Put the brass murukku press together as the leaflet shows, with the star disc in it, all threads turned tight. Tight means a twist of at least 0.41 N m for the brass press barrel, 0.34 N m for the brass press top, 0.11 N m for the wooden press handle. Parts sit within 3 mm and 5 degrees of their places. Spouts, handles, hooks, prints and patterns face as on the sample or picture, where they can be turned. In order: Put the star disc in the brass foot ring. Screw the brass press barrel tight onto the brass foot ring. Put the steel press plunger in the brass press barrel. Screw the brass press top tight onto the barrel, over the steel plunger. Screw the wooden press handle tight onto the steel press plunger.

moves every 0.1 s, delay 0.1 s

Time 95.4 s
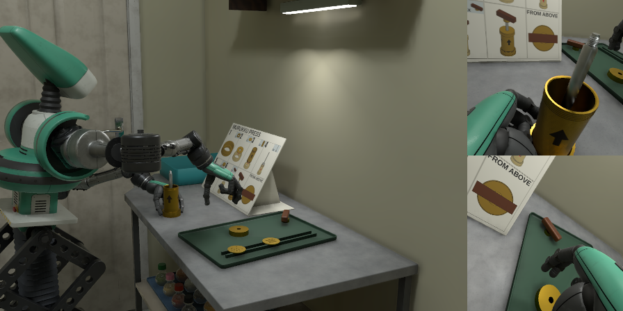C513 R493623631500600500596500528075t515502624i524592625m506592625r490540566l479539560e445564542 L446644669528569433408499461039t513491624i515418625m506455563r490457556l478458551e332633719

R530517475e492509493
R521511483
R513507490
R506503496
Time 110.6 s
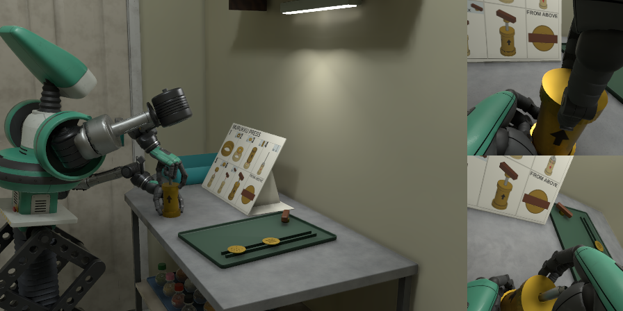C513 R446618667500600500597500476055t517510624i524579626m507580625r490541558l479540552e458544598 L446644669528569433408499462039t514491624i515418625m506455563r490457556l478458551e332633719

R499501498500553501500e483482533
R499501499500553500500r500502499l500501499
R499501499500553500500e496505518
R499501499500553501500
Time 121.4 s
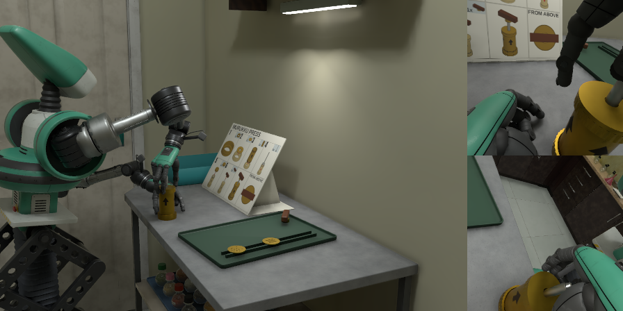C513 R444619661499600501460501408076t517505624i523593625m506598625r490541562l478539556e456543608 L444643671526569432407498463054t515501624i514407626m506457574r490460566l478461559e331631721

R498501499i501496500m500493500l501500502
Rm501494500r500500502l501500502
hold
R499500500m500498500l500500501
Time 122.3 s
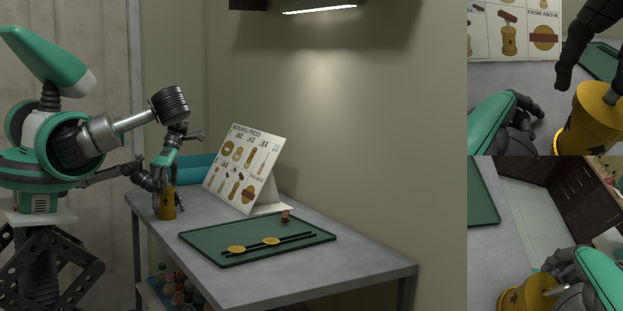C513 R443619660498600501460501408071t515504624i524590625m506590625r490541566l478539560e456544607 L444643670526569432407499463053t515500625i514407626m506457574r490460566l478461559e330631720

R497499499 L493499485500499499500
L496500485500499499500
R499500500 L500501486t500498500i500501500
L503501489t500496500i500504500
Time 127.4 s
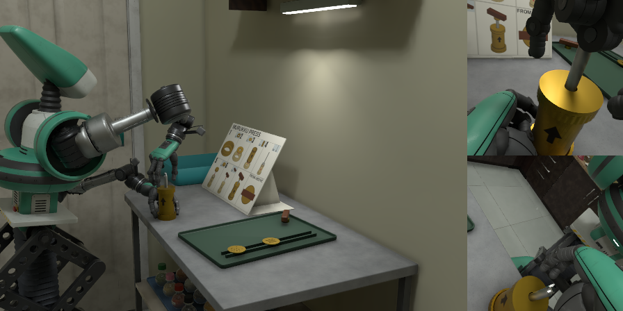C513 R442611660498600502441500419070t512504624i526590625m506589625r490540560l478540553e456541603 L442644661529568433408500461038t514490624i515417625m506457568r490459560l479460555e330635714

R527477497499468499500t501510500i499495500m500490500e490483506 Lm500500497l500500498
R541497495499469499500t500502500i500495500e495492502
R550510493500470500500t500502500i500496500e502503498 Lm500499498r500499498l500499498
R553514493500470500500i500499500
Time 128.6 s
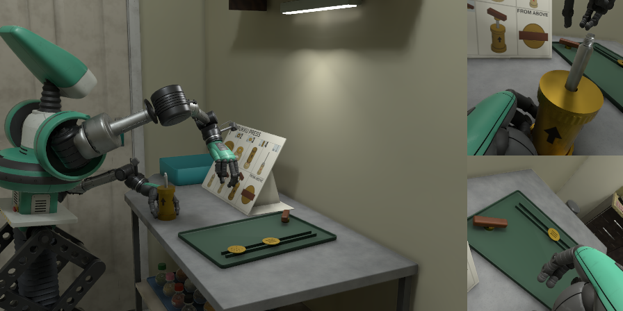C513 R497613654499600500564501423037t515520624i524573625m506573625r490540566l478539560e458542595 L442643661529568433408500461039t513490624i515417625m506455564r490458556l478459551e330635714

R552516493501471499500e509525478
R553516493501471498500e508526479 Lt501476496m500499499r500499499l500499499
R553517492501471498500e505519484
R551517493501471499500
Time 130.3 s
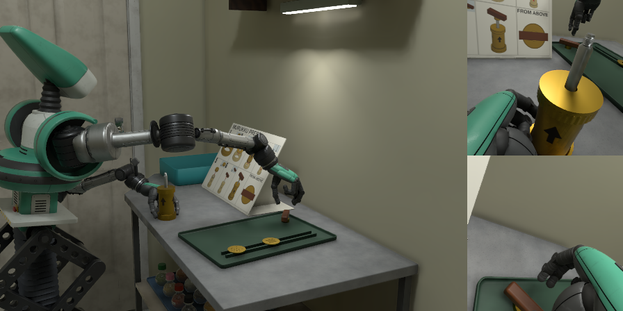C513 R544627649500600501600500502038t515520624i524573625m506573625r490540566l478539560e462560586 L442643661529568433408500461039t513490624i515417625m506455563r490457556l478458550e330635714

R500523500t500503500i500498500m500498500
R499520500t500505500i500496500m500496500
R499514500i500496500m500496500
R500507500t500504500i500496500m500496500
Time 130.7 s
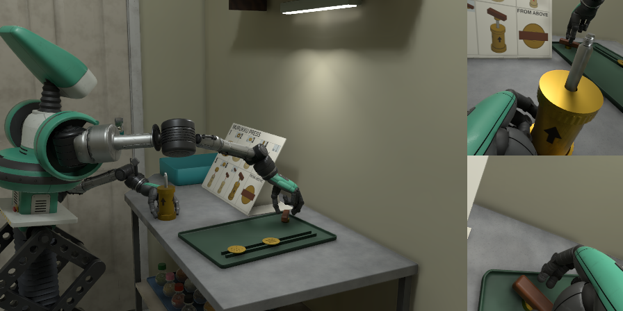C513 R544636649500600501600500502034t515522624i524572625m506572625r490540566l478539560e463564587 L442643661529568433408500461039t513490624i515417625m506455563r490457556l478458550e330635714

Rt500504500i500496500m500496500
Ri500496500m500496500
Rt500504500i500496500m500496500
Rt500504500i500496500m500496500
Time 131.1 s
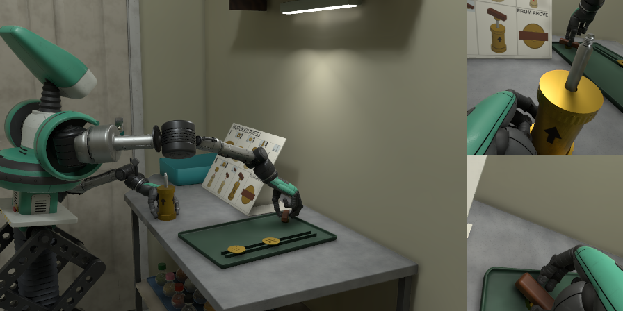C513 R544638649500600501600500502024t515527624i524567625m506566625r490540566l478539560e463565588 L442643661529568433408500461039t513490624i515417625m506455563r490457556l478458550e330635714

Rt500504500i500495500m500496500
Rt500499500i500501500m500496500
Ri500501500m500496500 Lt500476497
Rt500501500i500499500m500501500
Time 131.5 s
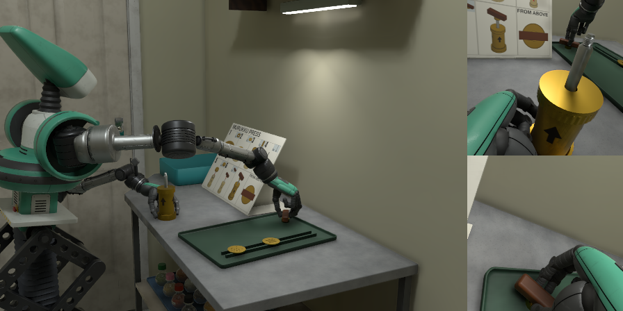C513 R544638649500600501600500502019t515529625i524564626m506562625r490540566l478539560e463565588 L442643661529568433408500461039t513490624i515417625m506455563r490457556l478458550e330635714

Rt501513496i499493498m500497498r500500499l500500499
R499499499t502524492i498487496m500492496r500500497l501500497
R499495499499499500500t503529489i498485495m499487494
R499488500499497500500i498485495r500500497
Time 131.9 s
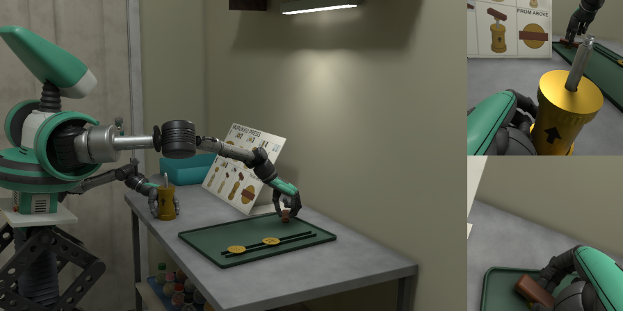C513 R544638649500600501600500502016t515531624i524563625m506562625r490540565l478539559e463565588 L442643661529568433408500461039t512490624i515417625m506455563r490457556l478458550e330635714

R494480501500493500500t504526490m499487494r500500497l501500498
R486475502500490500500m500487494l501500498
R472475503500487500500r500500497l500500498
R458477505500485500500r500500497l500500498
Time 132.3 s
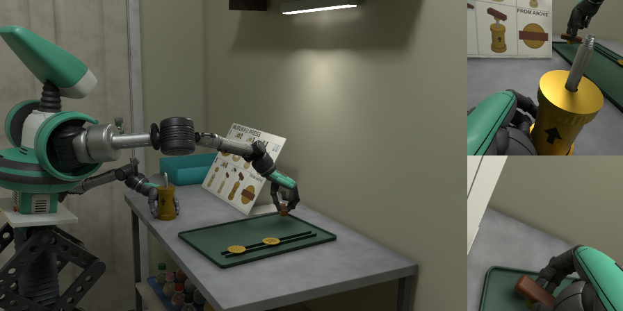C513 R541631649500600500599500511015t514531624i524562625m506561625r490540562l479539555e462561583 L442643661529568433408500461039t512490624i515417625m506455563r490457556l478458550e330635714

R451479505500484500500e491486465
R450479506500484500500r500501497l500501498e489489469
R450480506500484501500e489492471
R450481506500484501500
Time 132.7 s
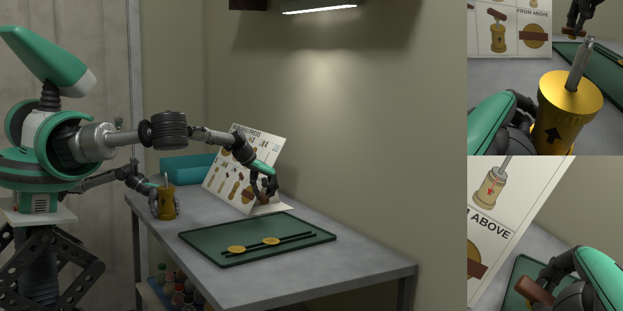C513 R522621651501600500594498533015t514531624i524562625m507561625r490540559l479540553e459555569 L442643661529568433408500461039t512490624i515417625m506455563r490457556l478458550e330635714

R451479506500484501500r500501499l500501499
R450480506500484501500
R450480506500484501500
R450479506500483501500t505527490r499501499l500501499
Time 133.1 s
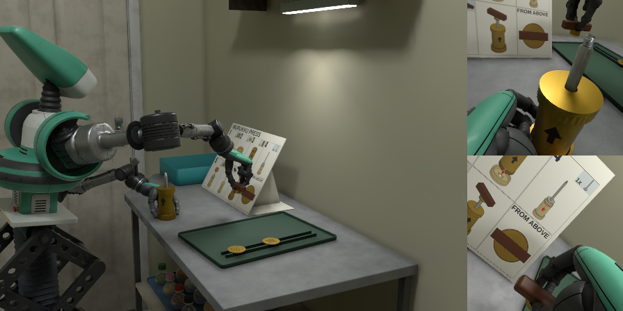C513 R501613654501600501584499554015t514531624i524562625m507561625r490542557l478541552e454555558 L442643661529568433408500461039t512490624i515417625m506455563r490457556l478458550e330635714

R450480506499483501500
R450480506499484501500
R450480506500484501500e494494493
R450479506500484501500
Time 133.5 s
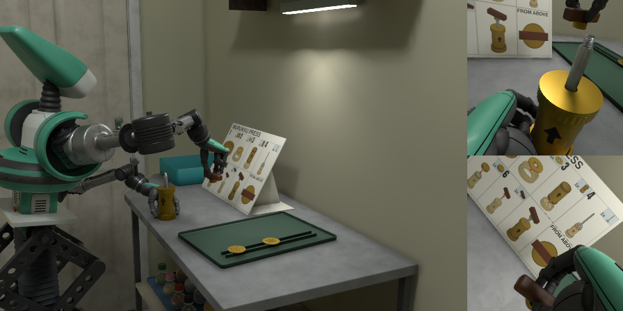C513 R480605656501600500568499573015t515531624i524562625m507561625r490542556l478542551e451554553 L442643661529568433408500461039t512490624i515417625m506455563r490457556l478458550e330635714

R450480506500484501500
R451480506500484501500
R451480507500484501500
R452482506499484501500
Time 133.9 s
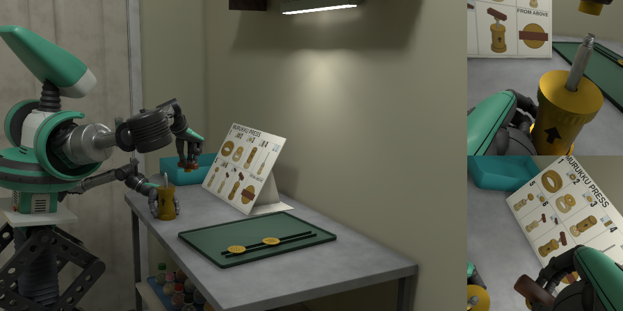C513 R459596658502600501550499587015t515531624i524562625m507561625r490542556l478542551e450552551 L442643661529568433408500461039t512490624i515417625m506455563r490457556l478458550e330635714

R462492505499486501500
R476502503500488501500
R489509502500491501500e500500500
R496511500500495501500
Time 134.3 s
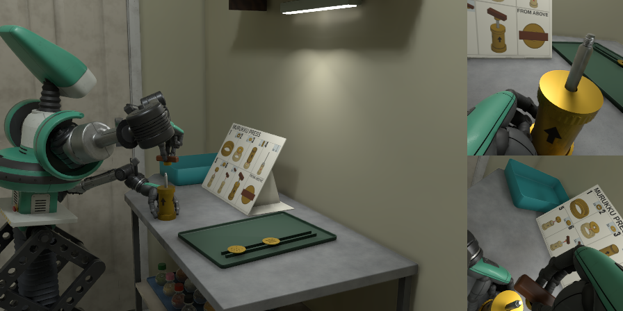C513 R443593660501600500531499595015t515531624i524562625m507561625r490542556l478542551e450550553 L442643661529568433408500461039t512490624i515417625m506455563r490457556l478458550e330635714

R499507500
hold
hold
hold
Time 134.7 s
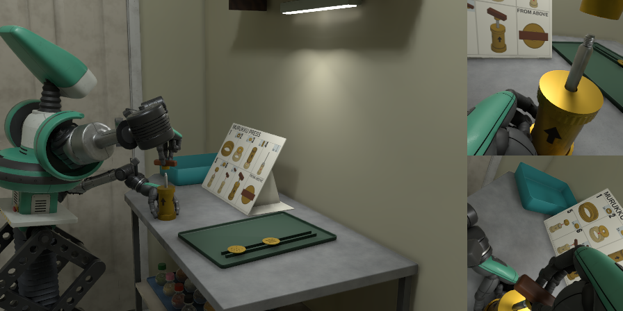C513 R442596660501600500526500596015t515531624i524562625m507561625r490542556l478542551e450550552 L442643661529568433408500461039t512490624i515417625m506455563r490457556l478458550e330635714

R501499501500499500500 L500500500 B499500500
R503499503 L502500502 B497500500
R504499505500500500500 L504499505 B493499500
R506499506 L506499507 B490498500
R507499507 L508499508 B488497500
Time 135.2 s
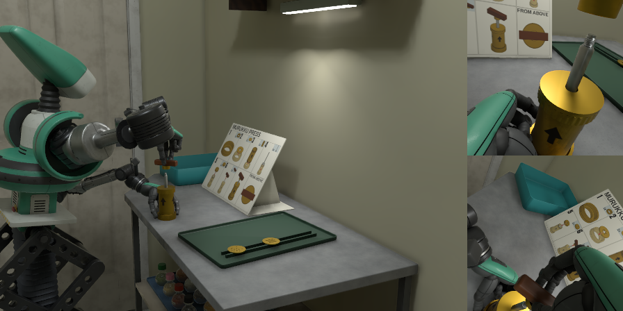C513 R442596661500600500526500597015t515531624i524562625m507561625r490542556l478542551e449550553 L442643661529568433408500461039t512490624i515417625m506455563r490457556l478458550e329635714

R508500508 L508499509 B487497500
R509500509 L508500509 B487498500
R508499508 L508500508 B488498500
R506499507 L506500506 B491498500
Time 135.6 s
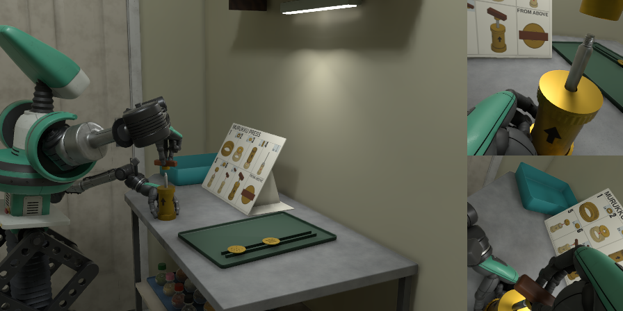C513 R442596660500600500526500597015t515531624i524562625m507561625r490542556l478542551e447548552 L442643661529568433408500461039t512490624i515416625m506455563r490457556l478458550e328634711

R504500505 L504500504 B493499500
hold
hold
R500499501
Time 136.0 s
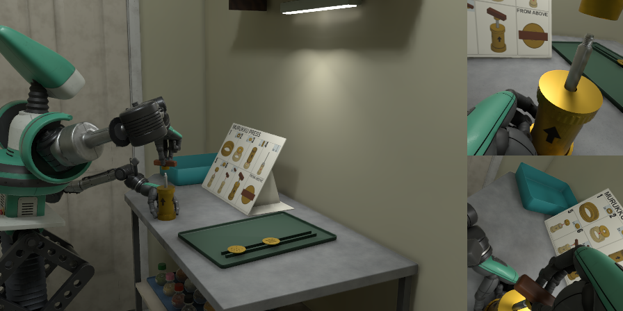C513 R442596660500600500526500597015t515531624i524562625m507561625r490542556l478542551e446548552 L442643661529568433408500461039t512489624i515416625m506455563r490457556l478458550e328633710

hold
hold
R499503499
R499507499
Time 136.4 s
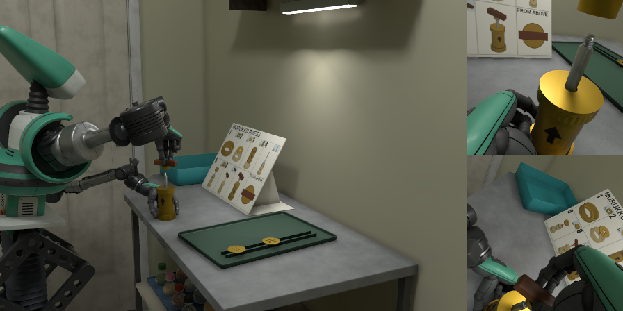C513 R442596661500600500526500597015t515531624i524562625m507561625r490542556l478542551e446548552 L442643661529568433408500461039t512490624i515416625m506455563r490457556l478458550e328633710

R499508499
R499507499t506527490r500501499
R500507499
R500506500
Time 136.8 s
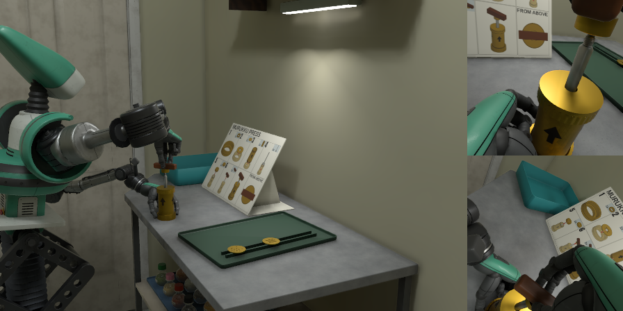C513 R442599660501600500526500597015t515531624i524562625m507561625r490542556l478542551e446549552 L442643661529568433408500461039t512490624i515416625m506455563r490457556l478458550e328633710

R500503500
hold
hold
R500501500500512500500t504526489
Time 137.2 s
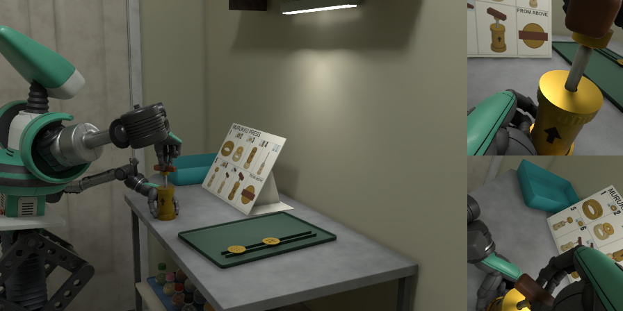C513 R442600660500600500526500597015t516531624i524562625m507560624r490543556l478542551e446550552 L442643661529568433408500461039t512490624i515416625m506455563r490457556l478458550e328633710

R500501500500525500500
R499502500500538500500t503525490i498487495m499488495e501480520
R500503500500548500500
R500503500500554500500
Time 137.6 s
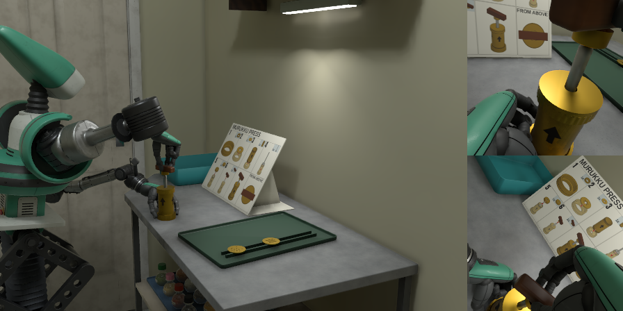C513 R442601660500600500563500578015t516531624i524562625m507561625r490543556l478542551e446546556 L442643661529568433408500461039t512490624i515416625m506455563r490457556l478458550e328633710

R500504501499556500500e501471556
R501504500499557500500e497474560
R500504500499557500500e494481559
R500504500499557500500e494490555
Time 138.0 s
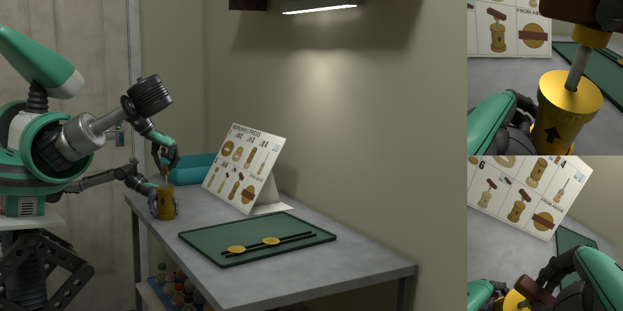C513 R442601660500600501600500507015t515531624i524562625m507561625r490543556l478542551e446534576 L442643661529568433408500461039t512489624i515416625m506455563r490457556l478458550e328633710

R500504499499557500500e490491550
R500504499499556500500e485489544
R500504500499556501500e482488538
R500504500500557501500e487495530
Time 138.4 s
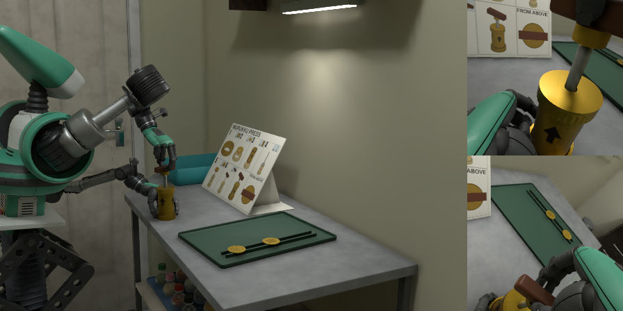C513 R442601659501600500573500432015t515531624i524562625m507561625r490543556l478542551e442529597 L442643661529568433408500461039t512489624i515416625m506455563r490457556l478458550e328633710

R500504500500557501500e496505522
R500504500500557501500e503512515
R500504500500557501500e506512507
R499504500500557501500e510513498
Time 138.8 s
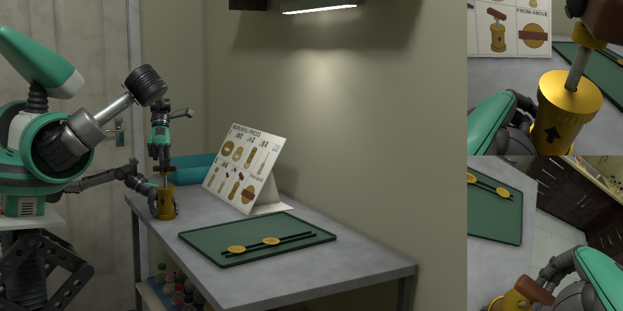C513 R442601659500600500498500400015t515531624i524562625m507561625r490543556l478542551e439529606 L442643661529568433408500461039t512490624i515416625m506455563r490457556l478458550e328633710

R499504500500557501500
R500505500501557501500
R500505500501557500500
R500505500501557501500e515511464
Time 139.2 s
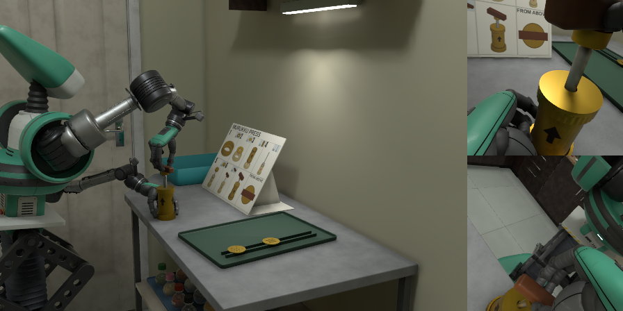C513 R442601659501600500425501434015t515531624i524562625m507561624r490543556l478542551e443533602 L442643661529568433408500461039t512490624i515416625m506455563r490457556l478458550e327633710

R500505500501557501500e517517454
R501505500501557501500e512514450
R501505500500557501500e506511448
R500505501500557501500e502512446
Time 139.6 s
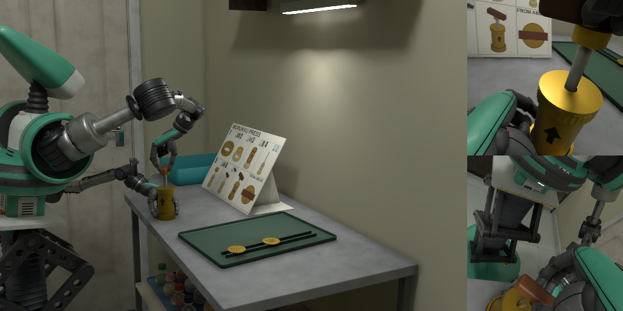C513 R442601660501600500401501510015t515531624i524562625m507560624r490543556l478542551e448537585 L442643661529568433408500461039t512490624i515416625m506455563r490457556l478458550e328633710

R501505501501554500500t503520493i498491497m499491496e498512448
R501503500501536500500t501508498i499496499m500497499e497509465
R500501500t500499500i500501500m500501500
R501497501501500501500t500499500m500501500
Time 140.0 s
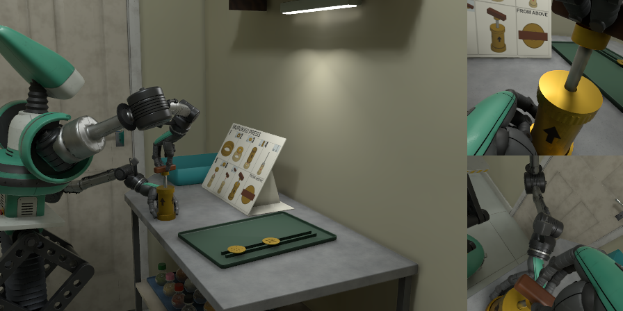C513 R441601660501600500425501567016t515530624i524562625m507561624r490543556l478542551e448541566 L442643661529568433408500461039t512489624i515416625m506455563r490457556l478458550e328633710

R501492501501494501500t500499500i500502500m500502500
R500486500501486500500t500499500i500502500m500502500
R499483499500476499500t500495500i500505500m500506500r500499501l500500501
R500488500499462500500t500494500i500507500m500507500r500498504l500498504
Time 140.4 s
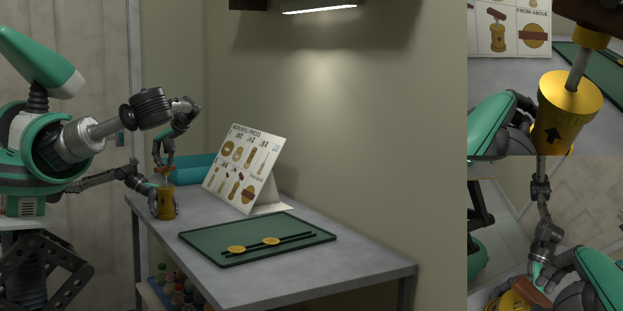C513 R442597660500600501416500555021t515528624i524565625m507563625r490543556l478542551e448541567 L442643661529568433408500461039t512490624i515417625m506455563r490457556l478458550e328633710

R500496500499451500500t500495500i500504500r500497505l500499503 L500500500
R500500501500445500500t500498500r500499506l500499504e503501549
R500500500500443500500
R500500500499443500500r500500502l501498504
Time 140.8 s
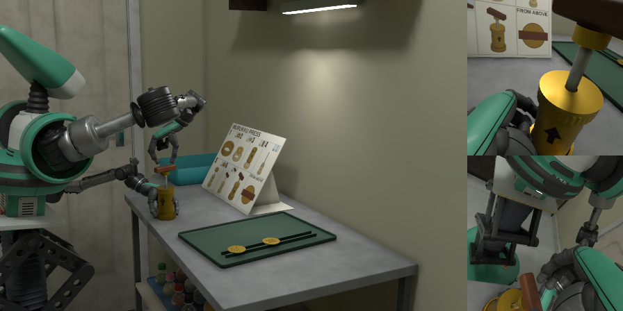C513 R442595660500600501401500486032t515523624i524570625m507570625r490540561l478541555e450541583 L442643661529568433408500461039t512490624i515417625m506455563r490457556l478458550e328633710

R500500500499443500500i500501500r500500502e494500540
R500500501499443499500r500500502l501499503e485484534
R500500500499444499500r500500502e479473527
R500500500499444499500r500500502e477470519
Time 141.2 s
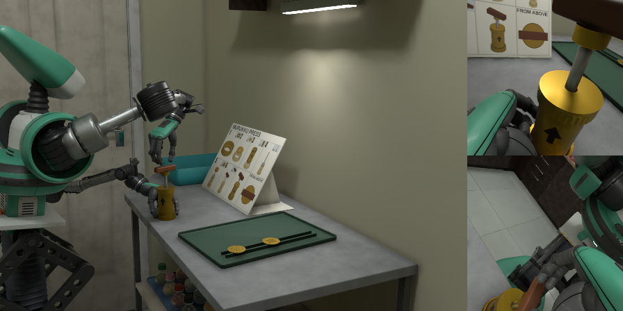C513 R442595660500600501444501417032t515523624i524571625m507570625r490541564l479539558e447539600 L442643661529568433408500461039t512490624i515417625m506455563r490457556l478458550e328633710

R500499500500443499500e477469511
R501499500500443499500e480472501
R500500499499444500500
R500500500499444500500e497489484
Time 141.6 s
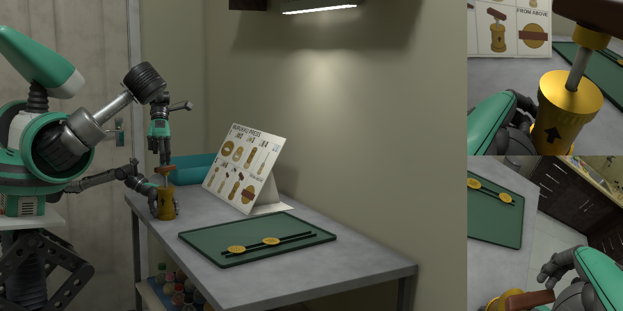C513 R442595660500600500523500403033t515523624i524571625m507570625r490540566l479539559e438527604 L442643661529568433408500461039t512490624i515417625m506455563r490457556l478458550e328633710

R501499501500446500500
R500499500500465499500
R499499499500486499500 Lt502476496
R499500500
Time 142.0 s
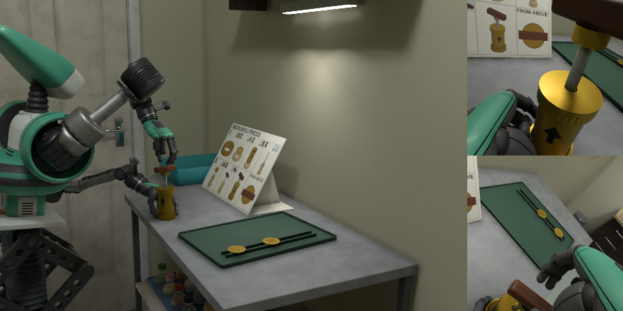C513 R442595659500600500576500435033t515523624i524571625m507570625r490540566l479539559e438524597 L442643661529568433408500461039t512490624i515417625m506455563r490457556l478458550e327633710

hold
hold
hold
R500507499500504501500
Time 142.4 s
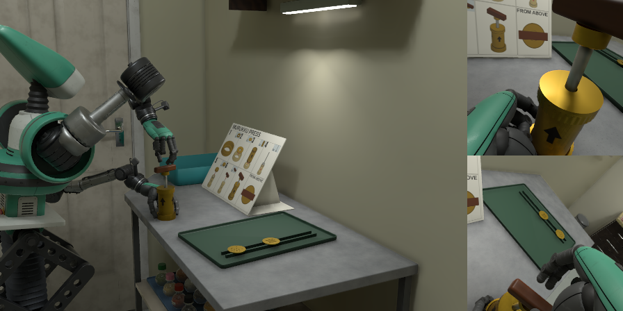C513 R442595660500600500576499435033t515523624i524571625m507570625r490540566l479539559e438524597 L442643661529568433408500461039t512490624i515417625m506455563r490457556l478458550e327633710

R500515499500507501500t500503500i499498500m500498500
R500515499500507500500t500505500i499496500m500496500
R500510500500505500500
R500505500t500504500i500496500m500496500
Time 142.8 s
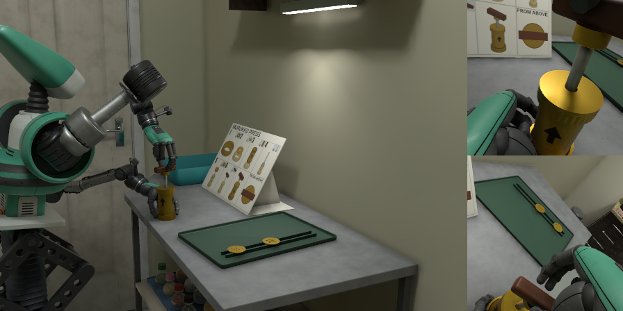C513 R442600659500600500571500429027t515526624i523568625m507567625r490540566l479539559e439526599 L442643661529568433408500461039t512490624i515417625m506455563r490457556l478458550e327633710

R500502500500503500500t500504500i500496500m500496500
R500500500500512500500t500504500
R500501499500524500500t500504500i500496500m500496500e497501511
R500502500500538500500t500499500i500496500m500501500
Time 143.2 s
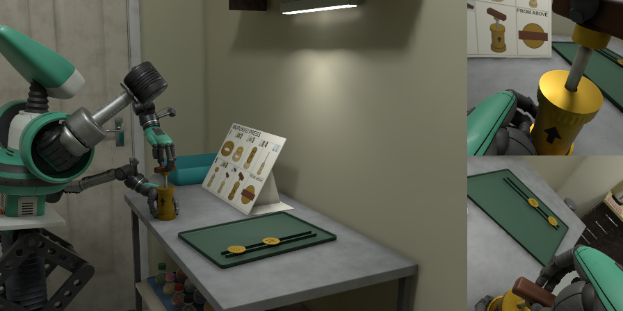C513 R442601659500600500561500420020t515529624i523564625m507564625r490540566l479539559e440527600 L442643661529568433408500461039t512490624i515417625m506455563r490457556l478458550e327633710

R499502500500548500500i500496500
R499503500500552500500t500501500i500501500m499500500
R500502500500553500500t501512497i500498499m499494498r500500499e504509505
R500501499500553500500t502521493i499494497m499489496r500500497l500500498
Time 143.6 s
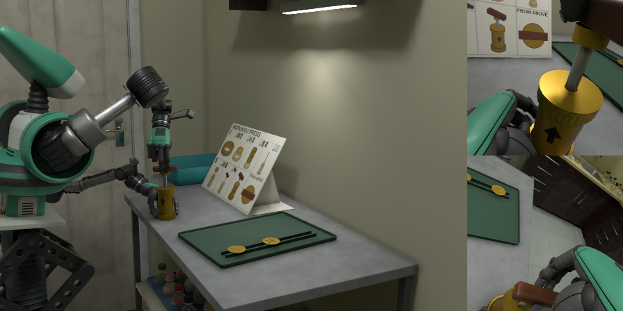C513 R442602659500600500495500400020t515529625i523562625m506566625r490540566l479539559e440530606 L442643661529568433408500461039t512490624i515417625m506455563r490457556l478458550e328633710

R499501500500553500500t503527490i498488496m499486494l501500497
R500501500501554500500t502525491r500500497e508503484
R500501500501554500500t502524491r500500497l501501497e510503475
R499501500500553500500m500487495e516512464
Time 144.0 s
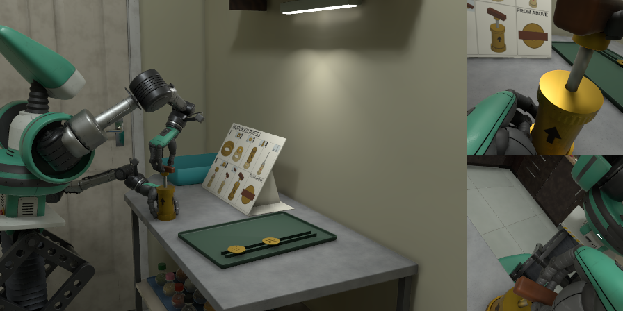C513 R442602660500600500425500434016t516532624i523561625m506564625r490540562l479539556e442532603 L442643661529568433408500461039t512490624i515417625m506455563r490457556l478458550e328634710

R499501499500553500500r500500497l500500498e519519455
R500501499501554500500t501524491r500501497l500500498
R500502500501554500500e506509449
R500502500500553500500e502510449
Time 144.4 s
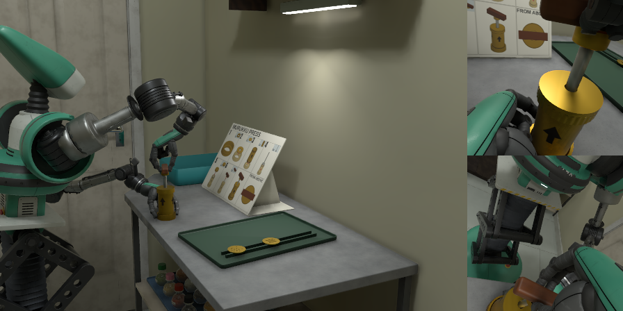C513 R442602660500600500400500507016t516532624i523561625m506563625r490541559l479540554e448537586 L442643661529568433408500461039t512490624i515417625m506455563r490457556l478458550e327633710

R500502500500553500500r500501498l500501498e498510448
R500502500501553500500e494509450
R500502500501553499500e492510456
R500502500500551499500r499501499l500501499
